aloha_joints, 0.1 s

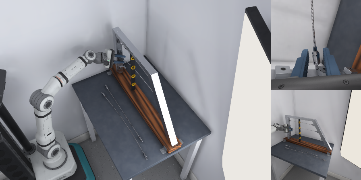R joints -26 8 84 -55 40 129, 680 166 201, 91 -14 -38, -41 -35 -84, 26. Torso joints 56. Base. Camera 194 -910 1322, 30 56 -77, 88 -48 -1
[-0.445, 0.131, 1.463, -0.965, 0.690, 2.245, 0.23, 0.056, 0.000, 0.000, 0.000]

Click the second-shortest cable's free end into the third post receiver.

[-0.448, 0.132, 1.463, -0.970, 0.695, 2.252, 0.23, 0.056, 0.000, 0.000, 0.000]
